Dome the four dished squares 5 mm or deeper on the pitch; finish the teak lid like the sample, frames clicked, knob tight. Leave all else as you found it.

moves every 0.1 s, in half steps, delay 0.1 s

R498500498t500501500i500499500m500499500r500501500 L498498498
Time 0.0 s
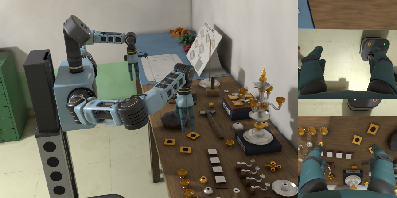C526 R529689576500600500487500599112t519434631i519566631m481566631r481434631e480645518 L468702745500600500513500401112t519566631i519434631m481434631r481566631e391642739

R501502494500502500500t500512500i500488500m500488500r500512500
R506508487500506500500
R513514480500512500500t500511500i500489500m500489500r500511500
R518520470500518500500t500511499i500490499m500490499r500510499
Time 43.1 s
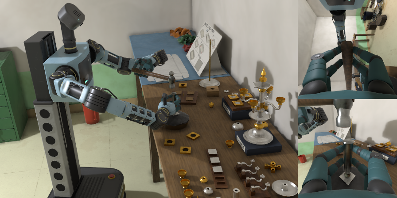C526 R521702652539500592592498461015t519486631i519517630m481516630r481485631e439661579 L478674688443502418504600500019t518517630i519482630m481484630r481518631e452701776

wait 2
L493432503481502475500
L487358506462502452500
L474262514440500423500t500471485m500544463e566438461
L465242521435500416500
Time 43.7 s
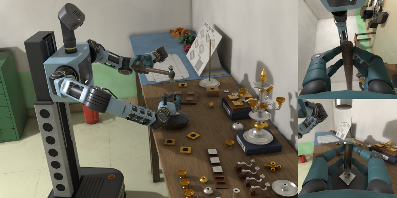C526 R521702652539500592592498461015t519486631i519517630m481516630r481485631e439661579 L478665688443501418514599492019t519517630i519482630m481484630r481519631e455699774

L482402510473500466500
L514622488524500534500e463540517
L545806468566500590500t500469484m500546462r500453460e425586532
L547840466575500600500e431576518
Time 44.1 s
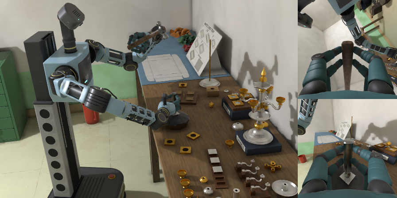C526 R521702652539500592592497461015t518486631i519517630m481516630r481486630e440661579 L475645689443501418537590476019t519518630i519483630m481484630r481518631e460694770

L512640490531500539500e471530508
L476384515475500464500e520476499
L453198534436498408500e565428481
R496502499 L446168537426500399500m500541466e585406459
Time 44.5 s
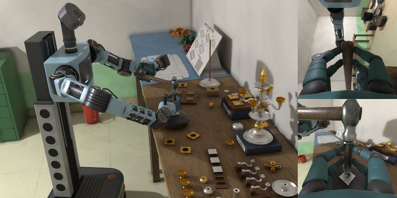C526 R522702652539500592592498461015t519486631i519517630m481516630r481485631e439660579 L480675686443501418506600497019t519517630i519482630m481487629r481521631e453701773

L471366516468500455500e533464482
L508606489520500529500t499469483r500449459e467536516
R498504500 L541798469564500588500i500545464m500544464e425586528
L547836466573500599500e432578512
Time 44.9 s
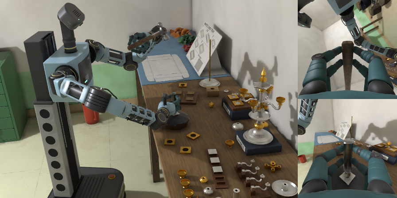C526 R521702652539500592592497461015t518486631i519517630m481516630r481486630e440661579 L476645689444502417536590477019t519518631i519483630m481484630r481519630e460693771

L514638488531500541500e471530506
L476384515475500464500e520476499
L453198534434498408500m500547462r500454461e567426483
L446168537426500397500i500547463m500542466r500450459e586404462
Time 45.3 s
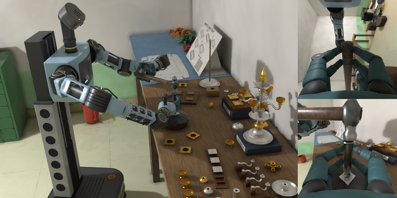C526 R522702652539500592592498461015t519486631i519517630m481516630r481485631e439660579 L480675686443501418505600498019t519517630i519482630m481486629r481520631e453701773

L471366516468500455500e535464483
L508604489520500529500e468536514
L543798470562500588500m500545464e425586528
L547836466573500599500e432578512
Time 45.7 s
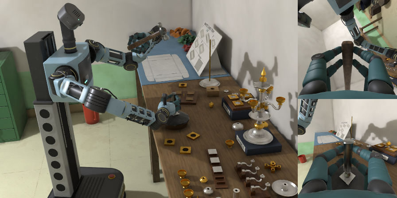C526 R521702652539500592592497461015t518486631i519517630m481516630r481485631e440661579 L475645689444502417536590477019t518518630i519483630m481484630r481518630e460693771

R498506500r500543463 L514638490531500541500e471530506
L476382513475500464500e520476499
R496504499 L453198532436500408500t501468483i500545464m500546462r500454461e565428481
R496502499 L446168537426500397500t500470484i500547463m500542466r500450459e587404460
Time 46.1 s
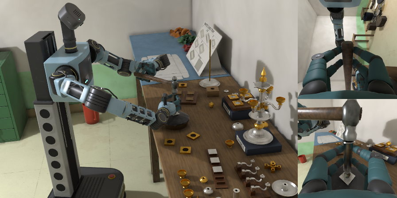C526 R521702652539500592592498461015t519486631i519517630m481516630r481485630e439661579 L480674686443501418505600498019t519517630i519482630m481486629r481521631e453701773

L473366516468502455500e533466482
L509606491520500531500e467538516
L543798470562500588500m500544464e425586530
R500504500 L545836466573498599500e431580514
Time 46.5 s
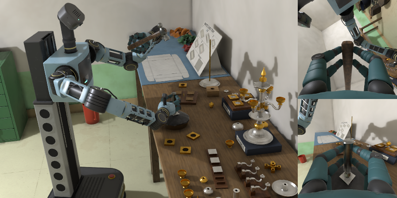C526 R521702652539500592592497461015t518486631i519517630m481516630r481485630e439661579 L476645689444502417536590477019t519518630i519483630m481484630r481519630e461693771

R498504500 L512636488529500538500e471530506
L476382515475500464500e520476499
L453198534436500408500t500468482i500545464m500546463r500454461e565426481
L448170537426500397500t499470484i500547463m500541467r500450460e585406459
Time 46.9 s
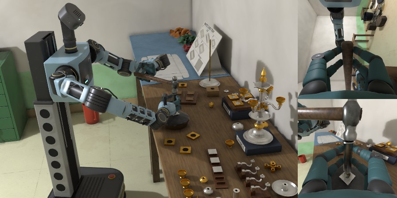C526 R521702652539500592592498461015t519486631i519517630m481516630r481485630e439661579 L480674686443501418505600498019t519517630i519482631m481486629r481521630e453701773

L471366516468502455500e533464482
L510606489520500529500t500469483r500450459e468538514
L541798467564500590500m500545465r500452460e425586528
L547838466573498599500e431580514
